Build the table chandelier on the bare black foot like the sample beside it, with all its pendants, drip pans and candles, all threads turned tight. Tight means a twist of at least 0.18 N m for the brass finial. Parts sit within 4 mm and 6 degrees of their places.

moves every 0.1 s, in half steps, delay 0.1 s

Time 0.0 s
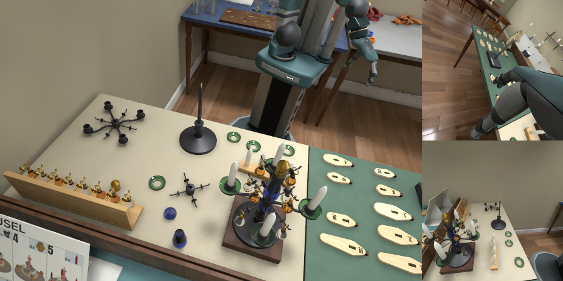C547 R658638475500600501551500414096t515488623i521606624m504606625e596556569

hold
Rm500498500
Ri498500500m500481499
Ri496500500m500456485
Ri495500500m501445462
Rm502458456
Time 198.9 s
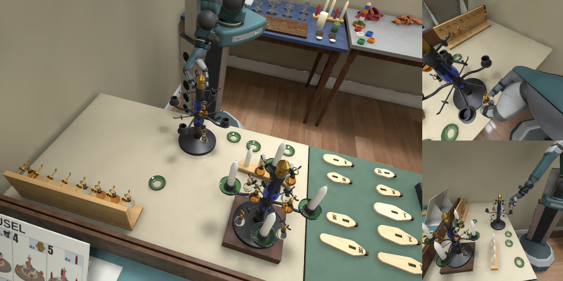C547 R502658459542573446410541484013t515527624i515564626m507545563e522533534

R457572478495510501500
R470552485
R483528493
R492510498
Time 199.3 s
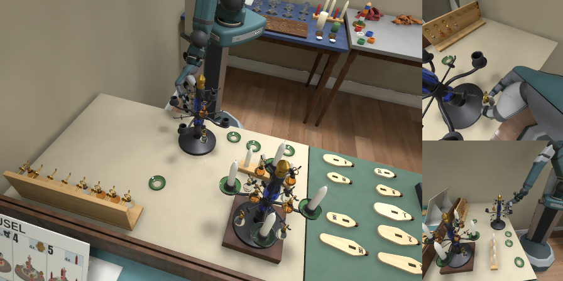C547 R496669455540572443409540487013t515527624i515564626m507545563e515541522

hold
hold
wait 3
R498500499
hold
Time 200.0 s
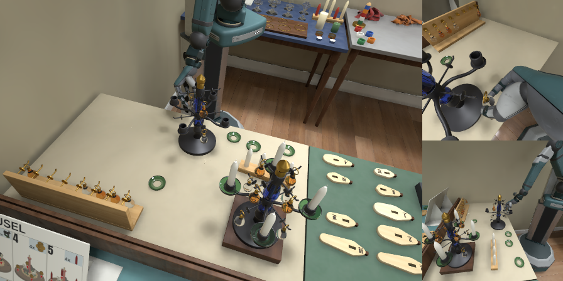C547 R495670455539572443409540487013t515527624i515564626m507545563e515541522

hold
hold
R502498501503500499500
R503498499504500498500
R505502491504500498500
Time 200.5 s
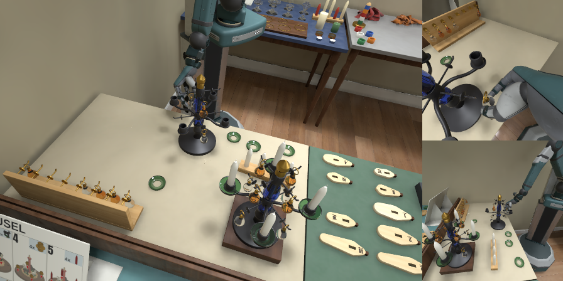C547 R495670455540573444409540488013t515527624i515564626m507545563e515540523

R507506483504498498500
R508506479503496499500
R506506478500496500500
R505508480500496500500
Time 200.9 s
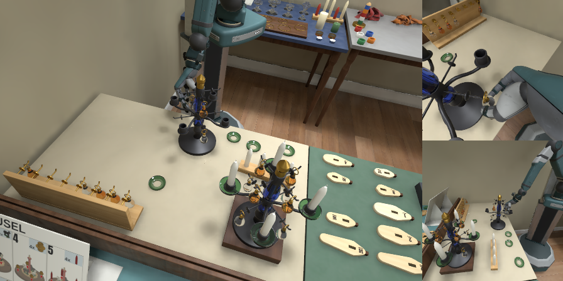C547 R497671452542573446410542487013t515527624i515564626m507545563e516542520

R506512482
R504512489
R502510497
hold
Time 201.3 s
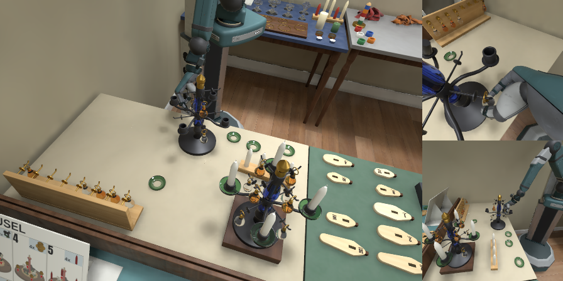C547 R498673449542573447410542486013t515527624i515564626m507545563e515544518

hold
R500500500
hold
Rt499507499i501492498
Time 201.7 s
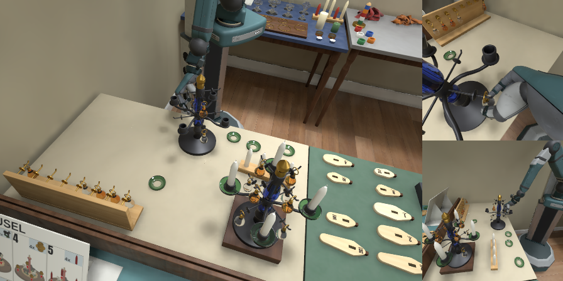C547 R498673449542573447410542486013t515527624i515564626m507545563e515544517

Rt500502500i501497500
Rt500499500i500501500
Rt501497500i500503500
Rt500495499i499505499
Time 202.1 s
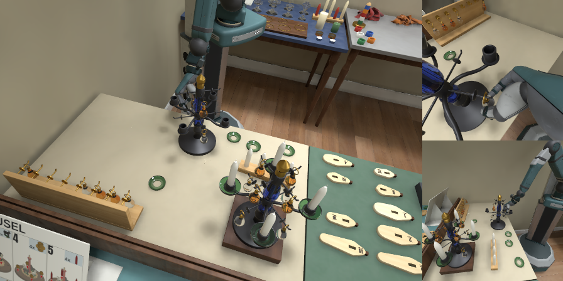C547 R498673449542573447410542486015t515525625i515566626m507545563e515544517

Rt501492499i500510499m500498503
Rt500496500i500507500m500498507
Rt500499500i500504500m500498508
Rm500500506
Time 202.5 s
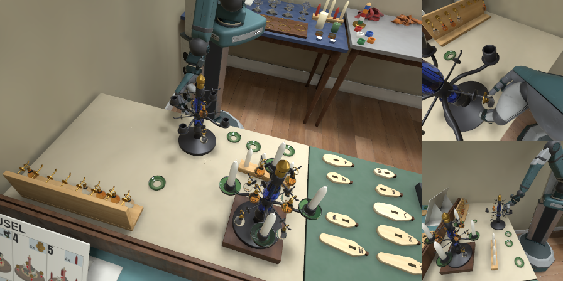C547 R498673449542573447410542486024t515519624i515574626m507543568e515544517

Rt500501500i500499500m500501505
hold
hold
R491486511500502500500
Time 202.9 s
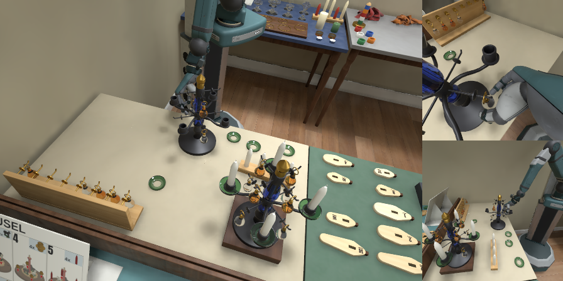C547 R498673449542573447410542486023t515520624i515574626m507543574e515544517

R483470522500506500500
R477462528500506500500
R478466526500506500500
R487478515500504500500
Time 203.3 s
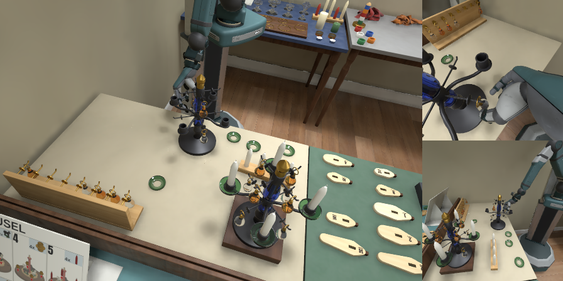C547 R494668453540573445410541489023t515520624i515574626m507543574e516539524

hold
hold
hold
B500500496
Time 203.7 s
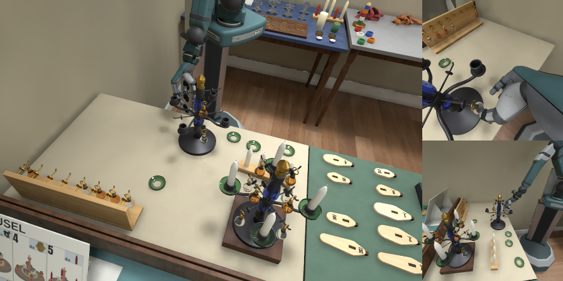C547 R493666454540573445410541490023t515520624i515574626m507543574e516538525

B500500485
B500500468
R499500502 B501500452
R497500501 B500500439
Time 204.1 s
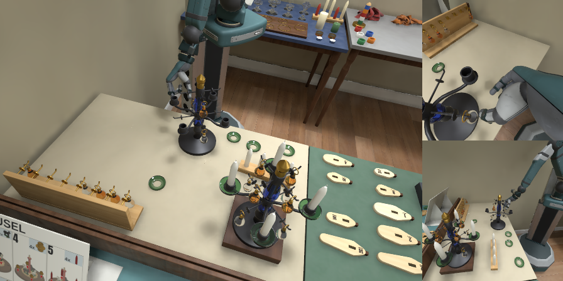C547 R483666457535573442409541498023t515520624i515574626m507543574e511538526

B500500432
B499500428
B500500429
B499500434
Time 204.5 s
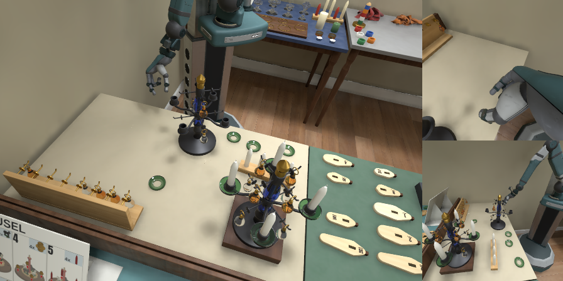C547 R459666468522573436410541516023t515520624i515574626m507543574e501539530

B499500443
B499500455
B499500470
R503500499 B500500487
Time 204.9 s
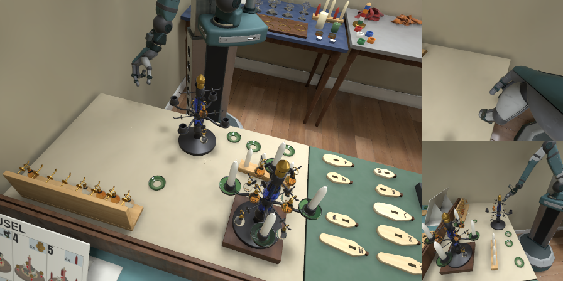C547 R444666479513573433413541528023t515520624i515574626m507543574e494538534

R503500499 B506500491
B518499482
B533499469
R499502497 B546499461
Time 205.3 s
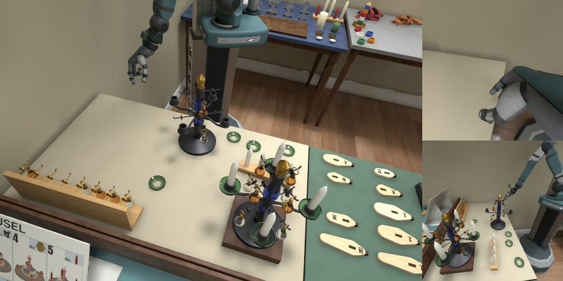C547 R439666478508573432416542534023t515520624i515574626m507543574e493538530

B555498452
B561497441
R497500501 B564497437
B563497438
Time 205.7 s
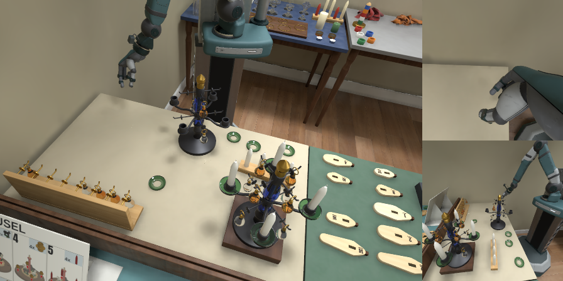C547 R427666470497573432423541548023t515520624i515574626m507543574e489538512

B559498441
B552498448
B543499457
B531500469
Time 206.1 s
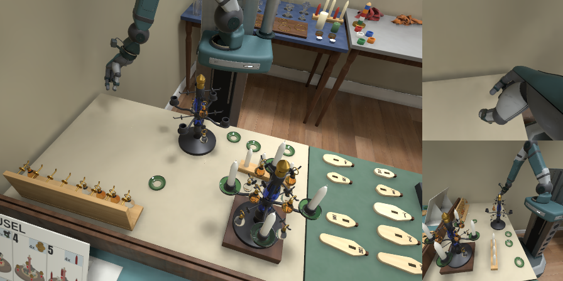C547 R415666465486573434432541560023t515520624i515574626m507543574e483538496

B516500484
R502500501
hold
hold
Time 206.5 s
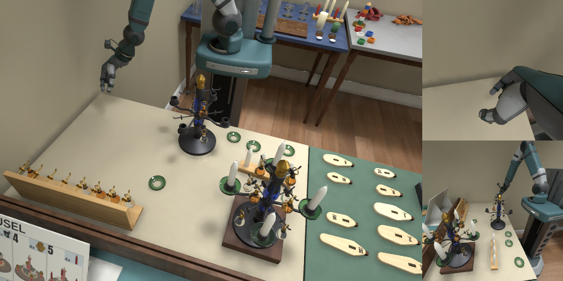C547 R413666464484573434433541562023t515520624i515574626m507543574e481539493

hold
hold
hold
hold
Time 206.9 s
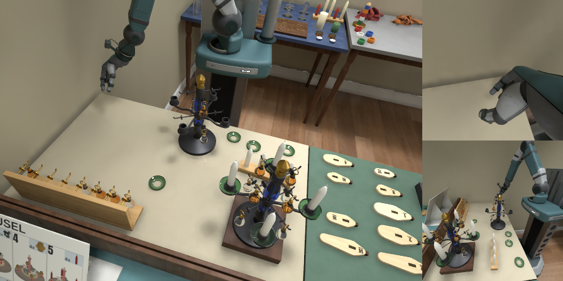C547 R413666464484573434433541562023t515520624i515574626m507543574e481539494

hold
R486502471502494501500
R474504441501486503500
R463508416502480504500
